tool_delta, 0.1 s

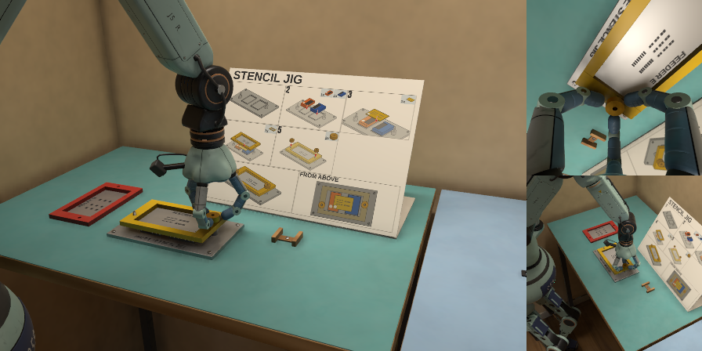R -103 420 815, 0 100 0, 25 0 97, 30, tips 0 -23 132, 20 12 133, -20 11 133. Base. Camera 457, -1 38 93, 100 2 0

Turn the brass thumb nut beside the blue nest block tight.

R500500500500500441499t500500500i500499500m501499500 B500500500
